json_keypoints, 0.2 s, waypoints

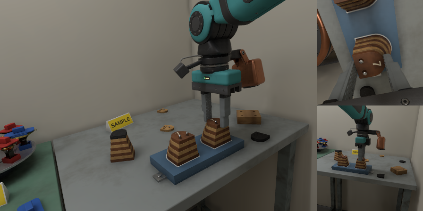R 524 161 83, -1 0 -100, 90 43 0, 43. Camera 93 328 263, 96 -7 -28, -10 -99 -11
{"arm": {"points": [525.0, 160.5, 203.3, 496.1, 147.2, 83.4, 552.6, 174.4, 83.2]}}

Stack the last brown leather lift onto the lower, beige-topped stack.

{"arm": {"points": [523.2, 160.4, 203.1, 488.8, 144.1, 82.9, 558.8, 177.7, 83.4]}}
